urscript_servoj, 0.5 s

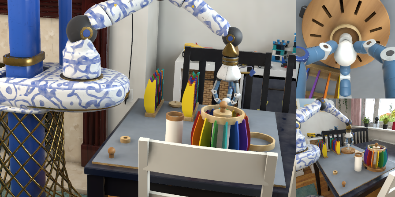R joints -37 57 -37 80 39 55 92, 594 144 91, 0 1 -100, -21 -98 -1, 29, tips 0 -22 147, 18 11 146, -21 11 146. Torso joints 523. Base. Camera 632 -1666 640, -18 94 -29, 98 20 4
servoj([-0.6502, 1.0020, -0.6481, 1.4025, 0.6872, 0.9608, 1.6090])
rq_move(203)
set_thumb([0.000, -0.022, 0.147])
set_index([0.018, 0.011, 0.146])
set_middle([-0.021, 0.011, 0.146])
set_torso([0.523])
set_base([0.000, 0.000, 0.0000])

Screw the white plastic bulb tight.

servoj([-0.7518, 1.0918, -0.8469, 1.3991, 0.8851, 1.0509, 2.5745])
rq_move(230)
set_thumb([0.000, -0.009, 0.140])
set_index([0.003, 0.003, 0.138])
set_middle([-0.006, 0.001, 0.138])
set_torso([0.524])
set_base([0.000, 0.000, 0.0002])
